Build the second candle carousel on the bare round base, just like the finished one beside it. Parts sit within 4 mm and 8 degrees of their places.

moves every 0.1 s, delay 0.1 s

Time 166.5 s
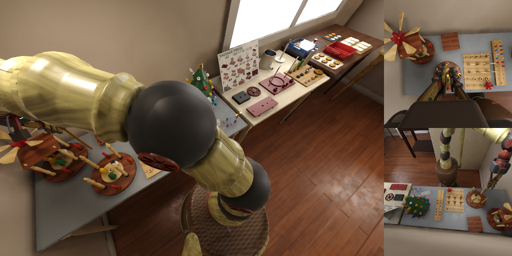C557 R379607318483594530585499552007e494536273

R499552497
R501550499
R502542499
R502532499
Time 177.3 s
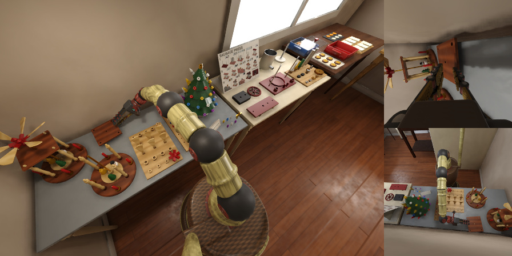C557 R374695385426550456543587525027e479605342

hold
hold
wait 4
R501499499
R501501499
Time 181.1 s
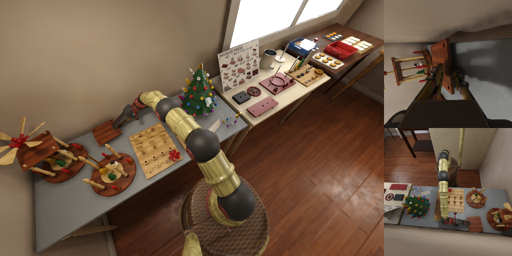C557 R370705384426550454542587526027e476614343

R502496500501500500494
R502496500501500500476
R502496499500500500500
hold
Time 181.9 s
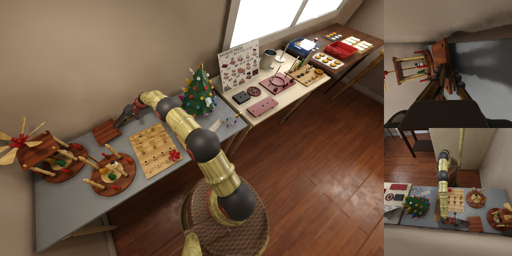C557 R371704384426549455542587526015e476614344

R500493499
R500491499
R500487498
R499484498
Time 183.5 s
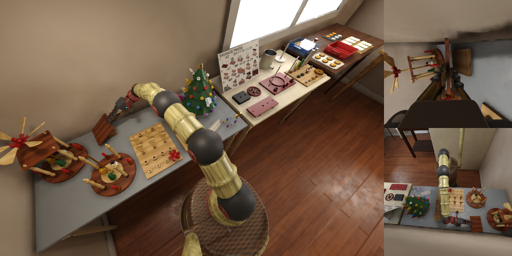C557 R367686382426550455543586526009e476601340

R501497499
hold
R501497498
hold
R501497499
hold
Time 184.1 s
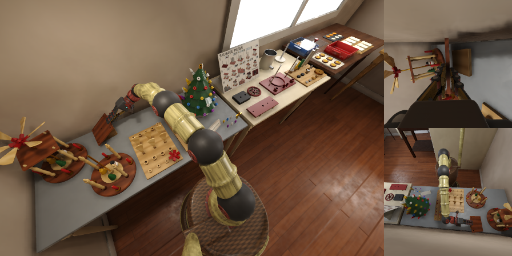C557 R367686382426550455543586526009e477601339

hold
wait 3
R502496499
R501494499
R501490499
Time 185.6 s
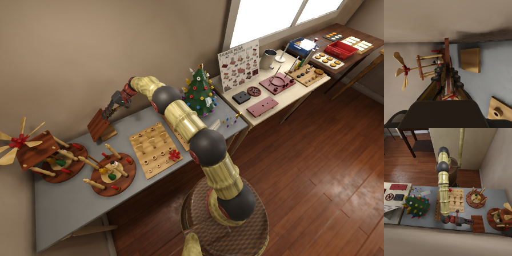C557 R367672382426550455543586526009e478593337

R503469498499500501500
R504469494499500502500
R507472490499500503500
R510474484498500504500
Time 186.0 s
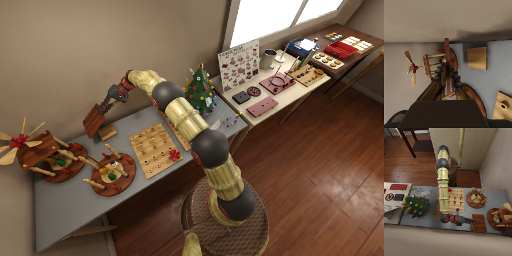C557 R368660381426550455542587526009e480586335

R513476479498501504500
R517479473497501505500
R519479468496501506500
R522481463496501507500
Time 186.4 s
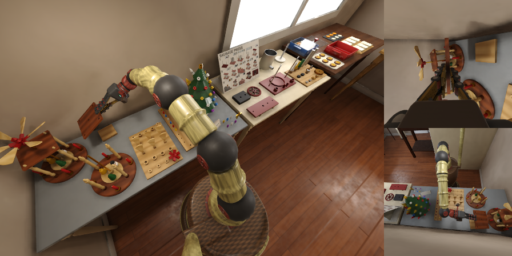C557 R372651373422544455538590523009e485575328

R523482461496502508500
R525483459495502508500
R525483459495501508500
R524483460495501507500
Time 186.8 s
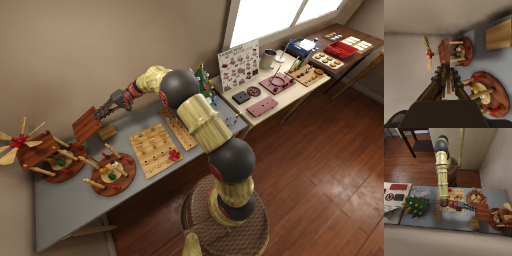C557 R379645360417535456530594518009e493564318

R523484460495501507500
R524484460495501508500
R524483459496501508500
R524483459496501508500
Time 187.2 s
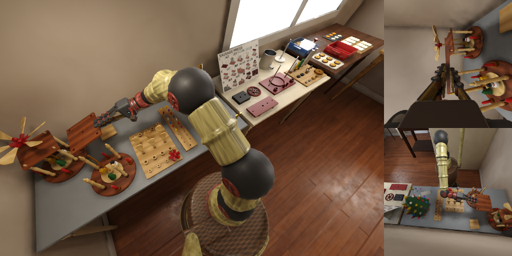C557 R390638342412522457519598510009e501556308

R524483459496501508500
R523487462495501508500
R521491465496501507500
R518498471497501506500
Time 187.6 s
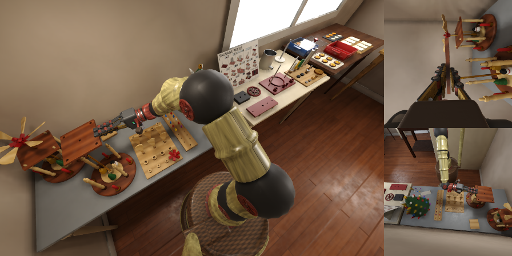C557 R397633328410511459510599505009e508551298

R515503476497500505500
R511507482498500504500
R508508487498500503500
R505510492
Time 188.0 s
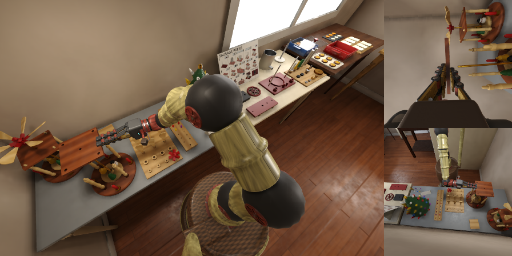C557 R404634316408502460502600500009e510551294

R504510496
R502508499
R501504500
hold
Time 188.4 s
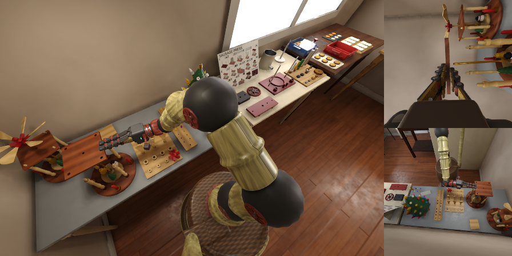C557 R405638314408501460501600499009e509553295

hold
R502498499500500501500
hold
hold
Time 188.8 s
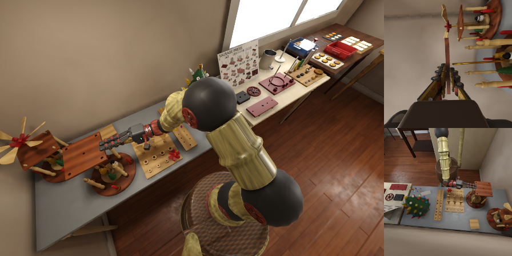C557 R405639314408501460501600500009e508553296

hold
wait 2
R502499500
hold
hold
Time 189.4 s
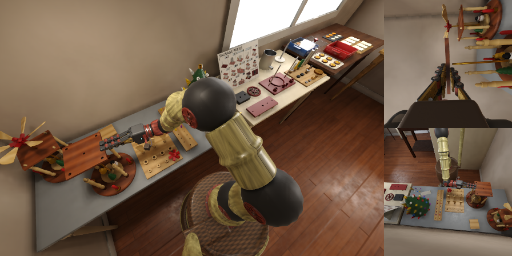C557 R405639314408501460501600500009e508553296

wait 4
R502498499500500501500
R502500499499500502500
R503501499499499503500
R503502500499499503500
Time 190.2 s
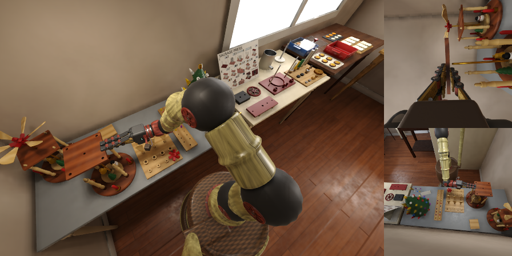C557 R406640314408499460500600499009e508554296

R503501500
R502502499
R502502499
R501503499
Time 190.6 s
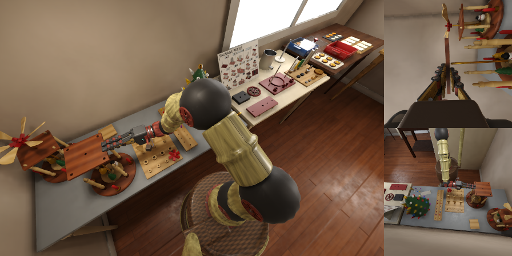C557 R406641314409497459498600499009e507555298

R501503500
R501503499
R502502499
R501503499
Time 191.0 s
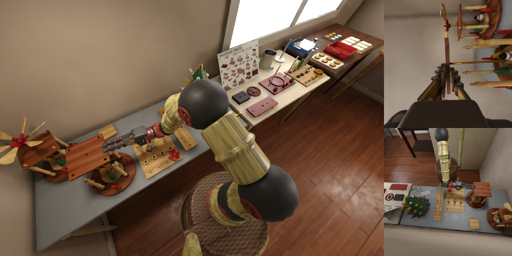C557 R406643314409498459498600499009e506557299

R501503500
R501504500
R501504500
R501504499
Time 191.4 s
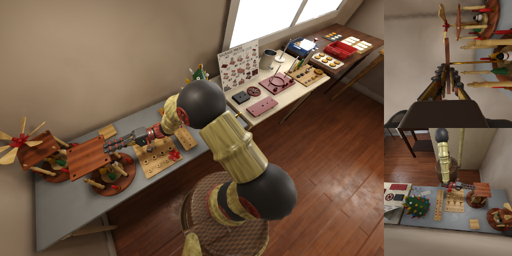C557 R406646315409498459498600499009e505558300

R501503499
R501503499
R501504499
R501504500
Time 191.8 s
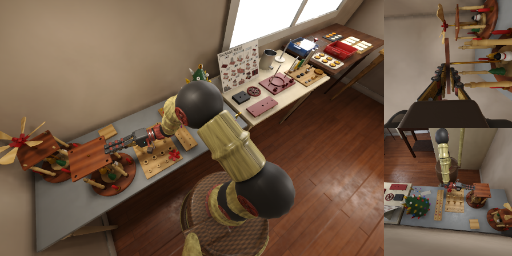C557 R406648314409497459498600499009e504559301

R501504500
R501504500
R501504499
R501504499
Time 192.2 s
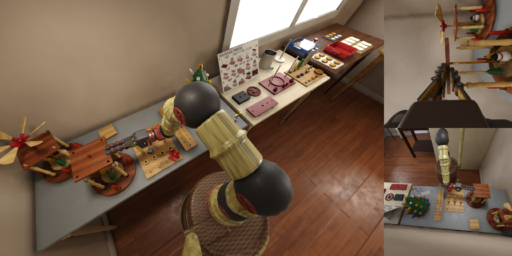C557 R406651315409497459498600499009e503561303

R501504499
R501504500
R501503500
R501503500
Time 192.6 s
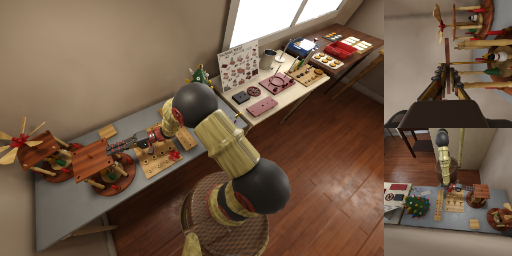C557 R406653315409497459498600499009e502563304

R501504499
R501504499
R501504499
R501503500
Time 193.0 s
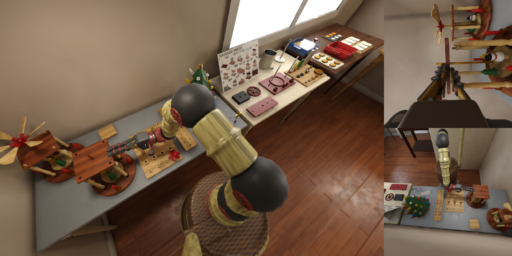C557 R405655314409497459498600499009e501564305

R501503500
R501503500
R501503499
R501503499
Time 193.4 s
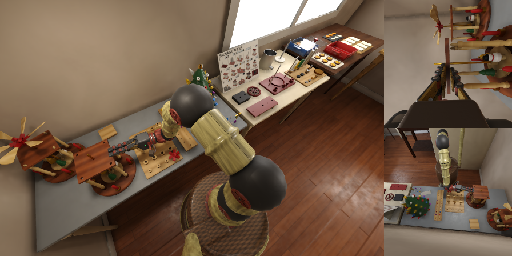C557 R405658315409497459498600499009e500566306

R501503499
R502503499
R501502499
R500502499
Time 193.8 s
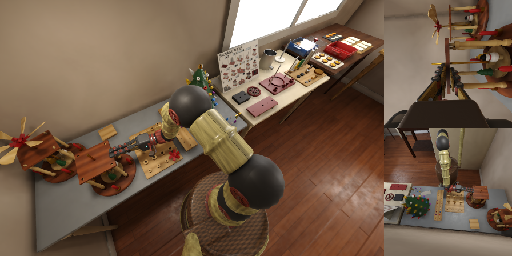C557 R405659314409497459498600499009e499567307

R499501499
R499501498
R499501498
R500502498
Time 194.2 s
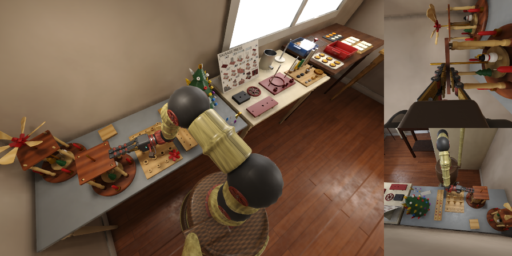C557 R404661314409498459498600499009e498568307

R500502499
R501502499
R501502499
R501503499
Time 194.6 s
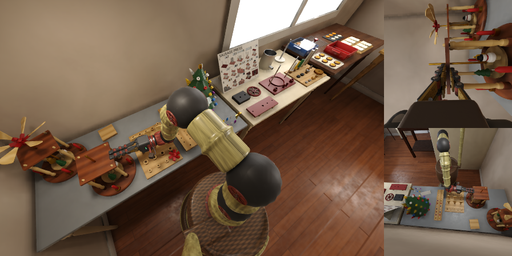C557 R404663314409498459498600499009e497569308

R501502500
R501498499
R502498499
hold
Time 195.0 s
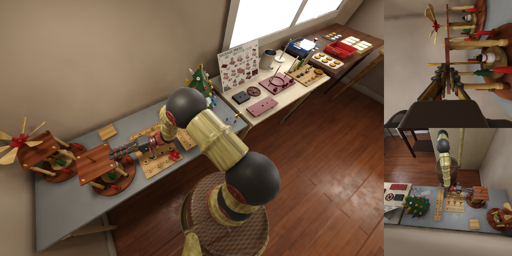C557 R404663314409497459498600498009e496570309

hold
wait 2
R501498499500500501514
R501498500500499500500
hold
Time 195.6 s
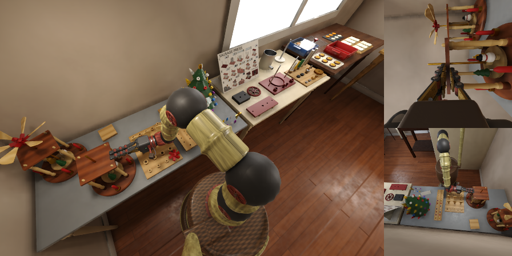C557 R404663314409497459497600498009e497570309

hold
hold
hold
hold
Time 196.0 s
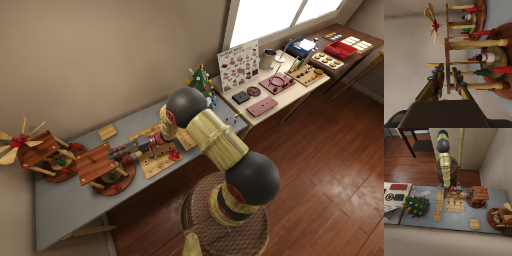C557 R404663314409497458498600498023e497570309

hold
R504498501
R509498502
R516499505
R522500508501500498540
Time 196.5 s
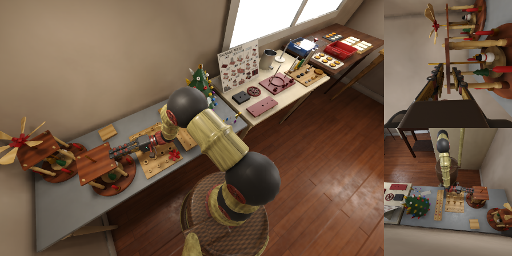C557 R405663314409497459498600498024e497570309

R530501511504500494540
R536503512506499490540
R540506510509499484540
R540509509511498479540
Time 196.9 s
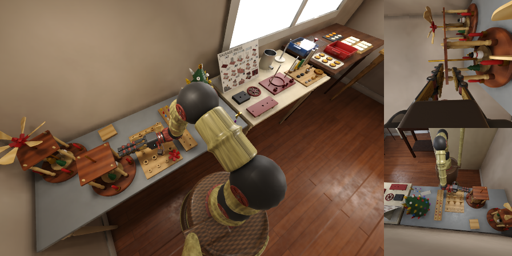C557 R416665318409506459505600503024e505566309

R540510507514498475540
R539512507515497473540
R539513506515497471540
R539513507515498470538
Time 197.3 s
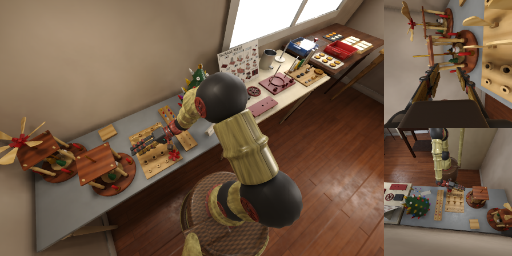C557 R432669321418541460535591520052e516553300

R540512507516498470500
R541512507517497470500
R540512507516497471500
R539511507516498472500
